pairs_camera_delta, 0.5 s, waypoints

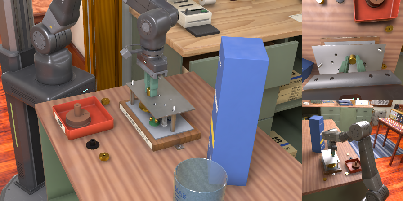R -1 -31 1443, -3 85 52, -49 -47 73, 21. Base. Camera 850, 3 -85 -52

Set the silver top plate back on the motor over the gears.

position x=+1 y=+1 z=+1 rotation rx=+0.1 ry=+0.0 rz=+0.0 grip=+13
